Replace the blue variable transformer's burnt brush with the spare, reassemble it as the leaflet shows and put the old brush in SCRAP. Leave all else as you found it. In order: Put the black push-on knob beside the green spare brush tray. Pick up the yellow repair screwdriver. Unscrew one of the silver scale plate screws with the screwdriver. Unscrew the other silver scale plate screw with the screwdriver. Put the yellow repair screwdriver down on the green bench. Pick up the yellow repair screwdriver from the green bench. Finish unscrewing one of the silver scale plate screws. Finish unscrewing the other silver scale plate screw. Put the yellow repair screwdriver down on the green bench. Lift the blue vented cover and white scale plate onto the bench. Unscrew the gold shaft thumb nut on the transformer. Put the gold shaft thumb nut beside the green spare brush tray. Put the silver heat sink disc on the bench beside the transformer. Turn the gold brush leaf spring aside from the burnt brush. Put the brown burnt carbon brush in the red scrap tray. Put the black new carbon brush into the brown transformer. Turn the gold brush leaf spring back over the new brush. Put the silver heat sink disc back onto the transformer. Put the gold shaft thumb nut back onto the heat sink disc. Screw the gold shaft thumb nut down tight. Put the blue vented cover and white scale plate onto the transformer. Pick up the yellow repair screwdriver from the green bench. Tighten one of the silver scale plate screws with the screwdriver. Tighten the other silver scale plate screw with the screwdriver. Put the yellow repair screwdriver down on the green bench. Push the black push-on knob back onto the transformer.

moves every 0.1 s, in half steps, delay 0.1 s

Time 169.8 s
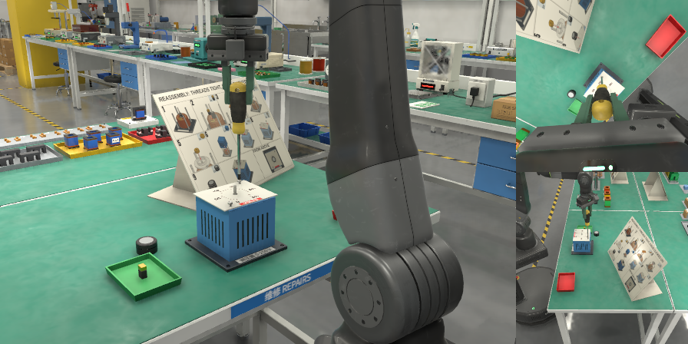C519 R491547491500600500598500478031e527476406

R500504500500608500500
R500504498502608500500
R500504498502608500500
R500504500500608500500
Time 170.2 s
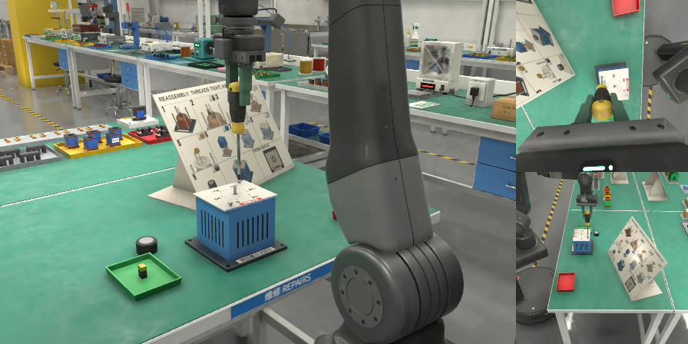C519 R491547491500600500552500415031e527476406

R500504500500608500500
R500504500500606500500
R502504498502602500500
R502504498502584500500
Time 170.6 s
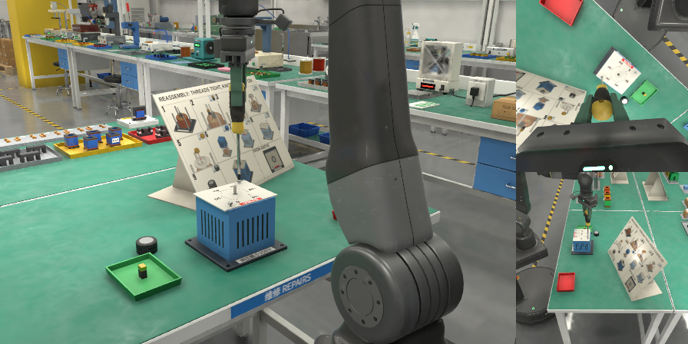C519 R491547491500600499476499403031e527477407

R500504500502558498500
R500504500500530498500
hold
hold
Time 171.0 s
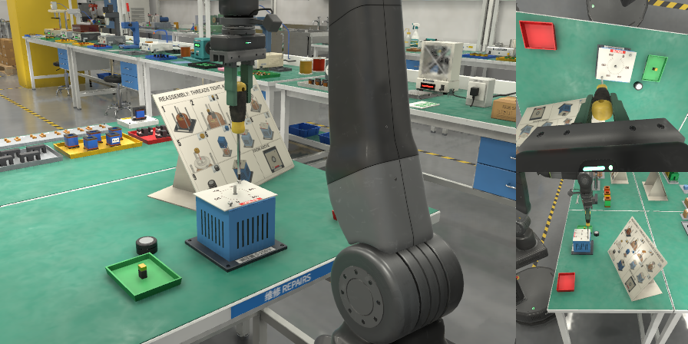C519 R491547491500600500436499423031e527477407

R500504498502482498500
R500502500502458498500
R500502500500424500500
R500502500500396500500
